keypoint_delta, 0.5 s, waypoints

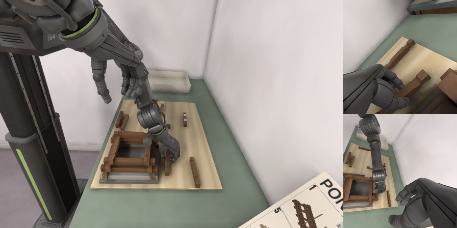R -92 158 322, 0 100 0, 61 0 79, 28, tips 12 19 105, 17 60 106, 3 60 105, -11 60 103, -23 62 91. L 27 530 527, -12 99 1, -99 -12 3, 13, tips 13 -25 105, 18 -51 106, 3 -51 106, -11 -51 102, -23 -49 91. Base. Camera 556, 4 52 85, 100 -8 0

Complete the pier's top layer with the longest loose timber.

R500500500503500503497500496t500500500i500500500m500500500r500501500l500500500 L485413492515501506488498500t500494498i500503500m501500500r500502500l500502500 B500500500
